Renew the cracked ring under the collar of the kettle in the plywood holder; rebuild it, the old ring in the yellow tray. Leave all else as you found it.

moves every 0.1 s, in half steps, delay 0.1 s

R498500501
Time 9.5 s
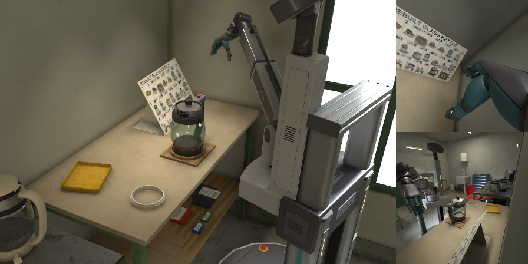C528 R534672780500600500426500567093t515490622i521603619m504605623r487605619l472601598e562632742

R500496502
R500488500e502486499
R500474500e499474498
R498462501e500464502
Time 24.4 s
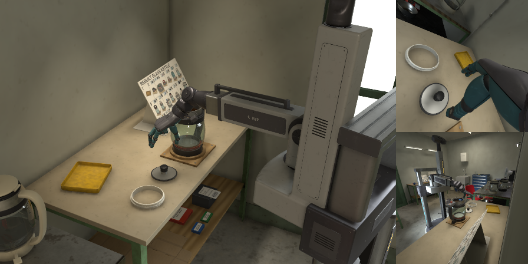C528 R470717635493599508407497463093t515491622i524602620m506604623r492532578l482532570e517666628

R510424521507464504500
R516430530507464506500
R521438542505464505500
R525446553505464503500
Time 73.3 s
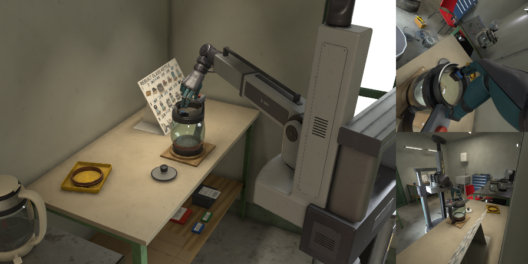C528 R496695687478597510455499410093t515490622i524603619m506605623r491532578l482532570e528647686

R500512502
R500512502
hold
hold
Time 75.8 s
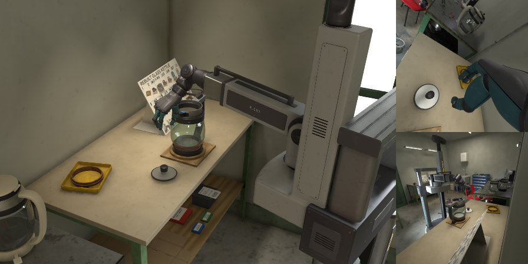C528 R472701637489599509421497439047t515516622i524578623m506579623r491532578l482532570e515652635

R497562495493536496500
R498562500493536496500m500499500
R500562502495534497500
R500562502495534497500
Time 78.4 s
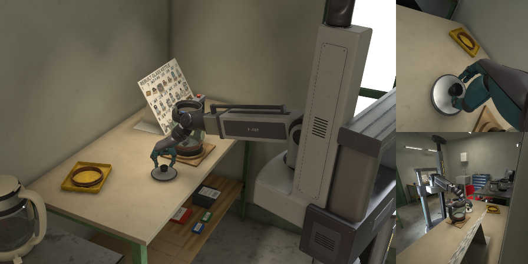C528 R470747636500600500400500502045t516517622i524577623m506577623r491532578l482532570e517689624

R500514502t499510500i500490500m500490500
Rt499510500
Rt500499500i500494500m500495500
Rt500502499m500498499
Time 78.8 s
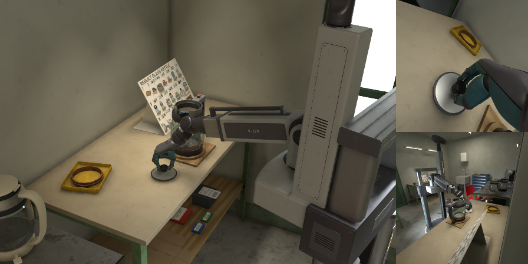C528 R470750636500600500400500502029t515524623i524569623m506568623r491532578l482532570e516692624

Rt501510497i499493499m500496498r500499497l501500498
Rt502519494i499492498m500494497r500499496l501499496
Rt502520494i498491498m500493498r500499496
Rt502517495r500499496l502499496
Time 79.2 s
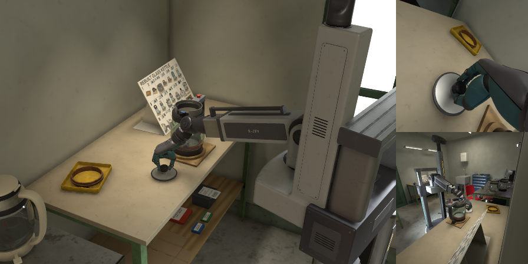C528 R470750636500600500400500502027t515525622i524567623m506567622r492531576l482532567e516692624

Ri498490498r500499496l502500496
Ri499490498r500499496l501500496
Rr500499496l501499496
Rt502517495m500492497r500499496l500499496
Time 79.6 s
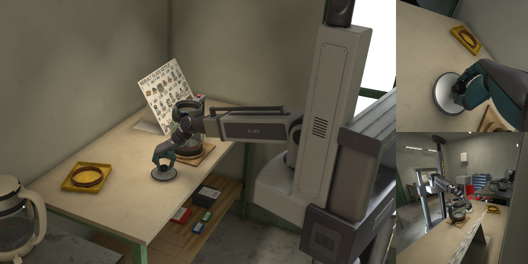C528 R470750636500600500400500502027t515525622i524567623m506567623r492530571l484531562e516692624

R500496502i498489498r500499496
R500474502r500499496l500500498
R500448500500502500500t502518495r500500496l500501498
R502422500r500500496
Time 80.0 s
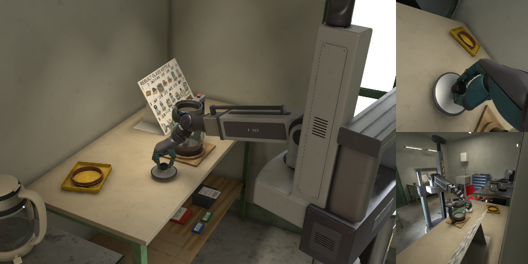C528 R470746636500600500400500503027t515525622i524567623m507567623r492528567l483530558e516690624

R501406502500504500500t503519494m499492497
R500398502498504500500r500500497
R500400502498504500500
R501400504500506500500
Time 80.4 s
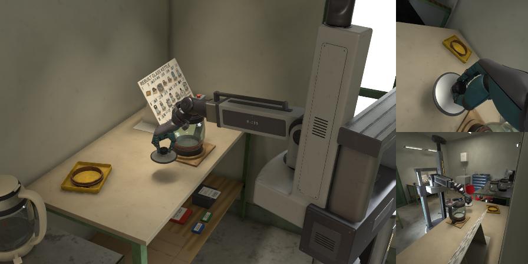C528 R470725636500600500400500506027t515525622i524567623m506566622r492529564l483531556e517674623

R503402507
R505402513500504500500
R509404523498504500500
R516408537498504500500
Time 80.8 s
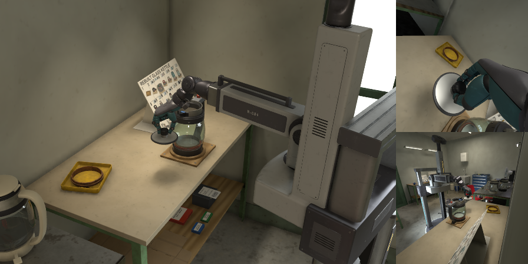C528 R471703638500600500400500509027t515525622i524567623m506566622r492529564l483531556e518656622

R522418548500504500500
R529432562500504500500
R534446574500504500500
R538462583500504498500
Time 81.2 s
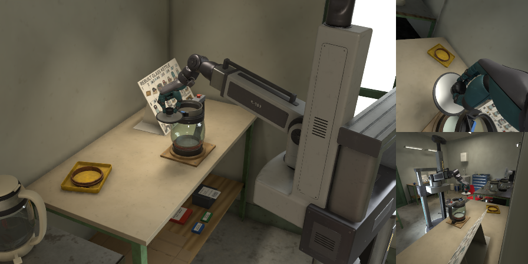C528 R477685649500600500401500512027t515525622i524567623m506566622r492529564l483531556e522641631

R543476590500506498500
R544486592500506500500
R543494590500504500500
R540502585500504500500
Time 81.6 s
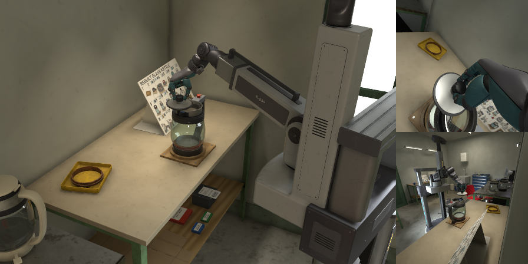C528 R486680669500600499401500516027t515525622i524567623m506566622r492529564l483531556e528635646

R538510576500504498500
R526518555t501519494
R514522530502502500500
R506514512
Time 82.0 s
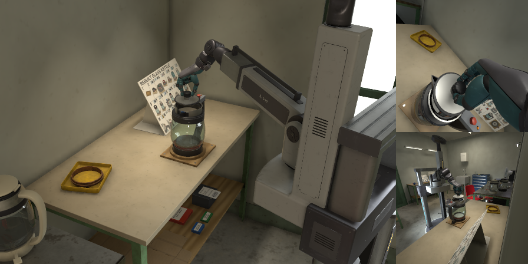C528 R493683683500600499402500518027t515525622i524567623m506566622r492529564l483531556e534637660

hold
R500500502
hold
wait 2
R500502502
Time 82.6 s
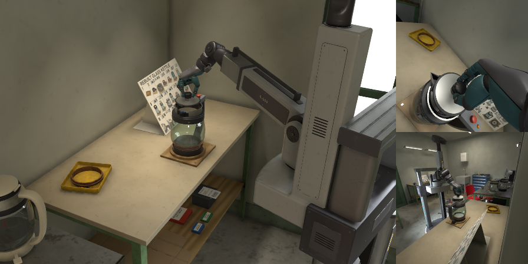C528 R494685684500600500402500519027t515525622i524567623m506566622r492529564l483531556e535638661

R501506502
R502510500
R502510500
R502510500
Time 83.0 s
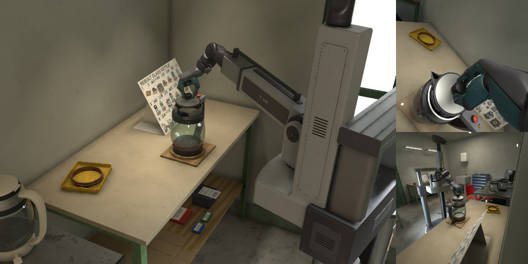C528 R494686684500600500402500519027t515525622i524567623m506566622r492529564l483531556e535639661

R501512502
R501510502
R500510500
R500510500
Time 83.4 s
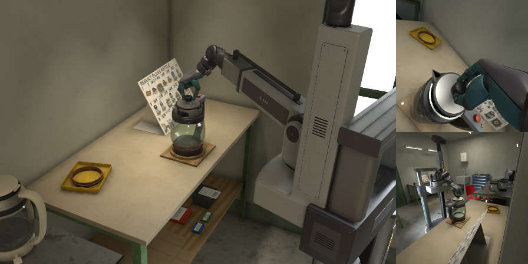C528 R494689684500600500402500519027t515525622i524567623m506566622r492529564l483531556e535642661

R500510502
R500510502
R500512502
R500512502
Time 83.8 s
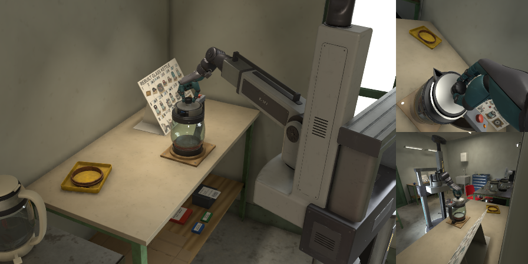C528 R494691684500600500402500519027t515525622i524567623m506566622r492529564l483531556e535643661

R500510502
R500512500
R500516502
R500516502t503517495i499488497m500493498
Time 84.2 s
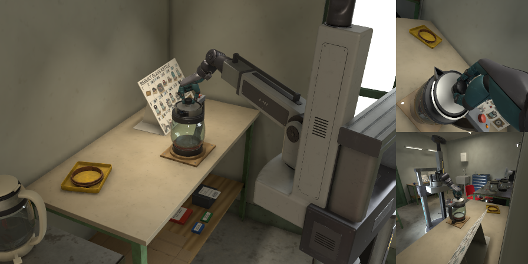C528 R494693684499600500402499519024t514527621i524566623m506565622r492529564l483531556e535645661

R500516502
R500518502
R500520502
R499524504
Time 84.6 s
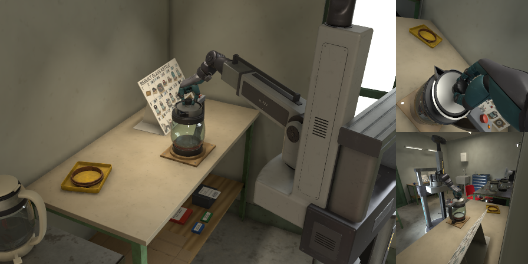C528 R494694684499600500402499519023t515527621i525565623m506564622r492529564l483531556e535647661

R500526502
R500496502
hold
hold
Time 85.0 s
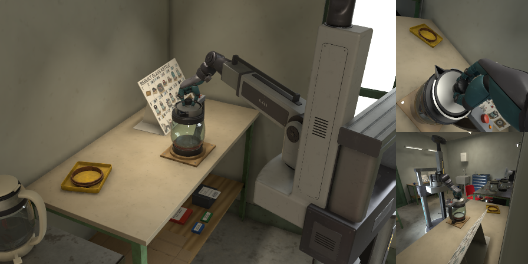C528 R494695684500600500402500519024t515526621i525565623m506565622r492529564l483531556e535647661

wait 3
R500496502
R500494502
Rt501517495i498490498m500493498
R501492502
hold
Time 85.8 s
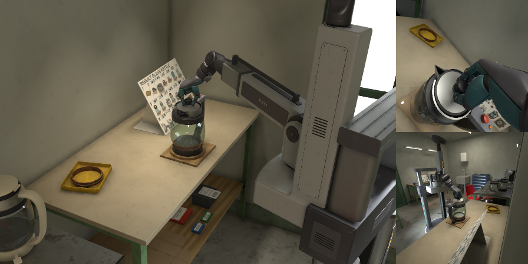C528 R494695684500600500402500519024t515527621i525566623m506565623r492529564l483531556e535647661

R500494500
hold
hold
R500498502t501513496i498492498m500494497
R500502502t500504499i499497499m500498499r500500499
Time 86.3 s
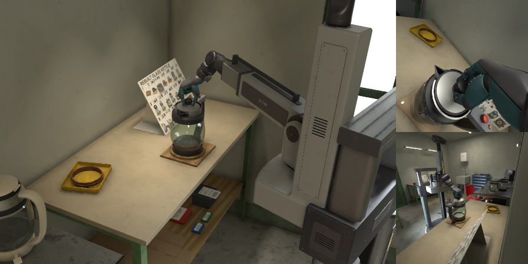C528 R494695684500600500402500519024t515527622i525566623m506565623r492529564l483531556e535647661

Rt500499500i500501500m500501500r501500500
R501500502r499500500
Ri500501500m500501500r499500500
Rt500499500i500501500m500501500
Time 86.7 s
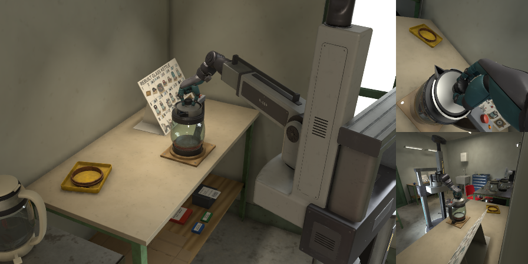C528 R494695684500600500402500519027t515525622i525568623m506566623r493529564l483531556e535647661

Rt500497500i500503500m500503500
Rt500493500i500509500m500508500r500500503l500500504
Rt500491500i499510500m500510500r500501507l500500505
Rt500492500i499509500m500510500r500501505l500500509
Rt500496500i499504500r500500503l500500505
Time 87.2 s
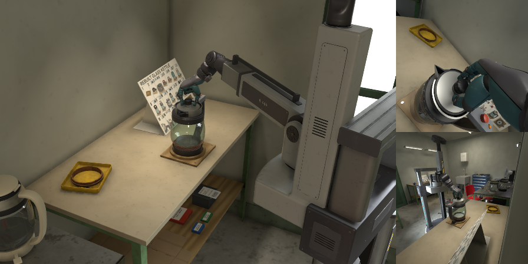C528 R495695684500600500402500519041t515519622i525576623m506574623r492529568l483531560e535647661

Rr500501503l500500505
R500496502t500497500i500503500m501504500r500501503l500500504
R500476502t500494500i500507500m501507500r499501503l500500504
R502452500t500491500i500509499m500509500r499501503l500501502
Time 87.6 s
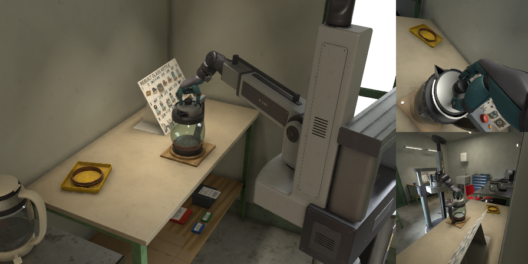C528 R495695684500600500402500519051t515514622i524581623m506581623r492530574l482531566e535647661

R511430498t500489500i500510499m500510500r499501503l500501502
R521422497t500489500i500510498m500511500r500501502l500501502
R536428494t500489500i500510498m500511500l500501502
R549440493498500500500t500489500i500510497m500511500
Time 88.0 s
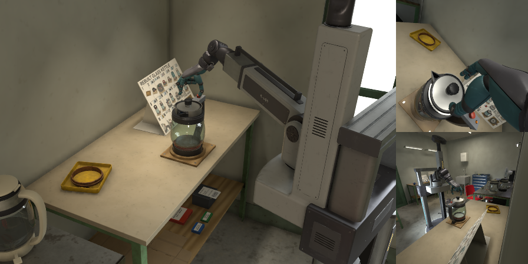C528 R497681683500600500402500519076t515502622i524593622m506593623r491531578l482531569e537635660

R545458494t500491500i500508498m500508500
R530476495t500495500
R515488497
hold
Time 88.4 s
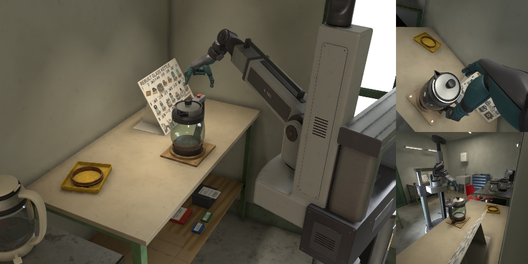C528 R506670682500600500402500519093t515490622i524603619m506604623r491532578l482532570e545627658

hold
hold
hold
hold
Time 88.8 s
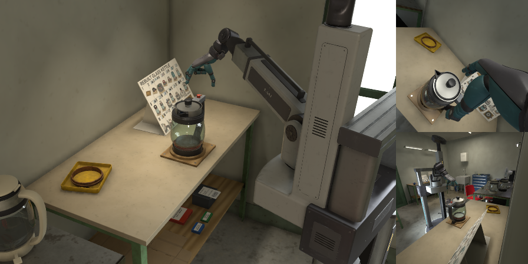C528 R507670681500600500402500519093t515490622i524604619m506605623r491532578l482532570e546626658

hold
hold
hold
hold
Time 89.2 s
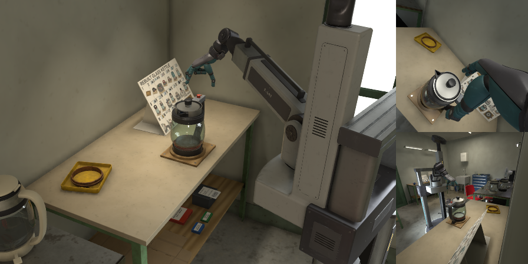C528 R507670681500600500402500519093t515490622i524604619m506605623r491532578l482532570e546626658

hold
hold
hold
hold
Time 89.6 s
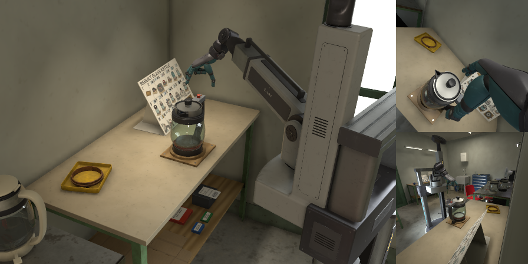C528 R507670681500600500402500519093t515490622i524604619m506605623r491532578l482532570e546626658

done
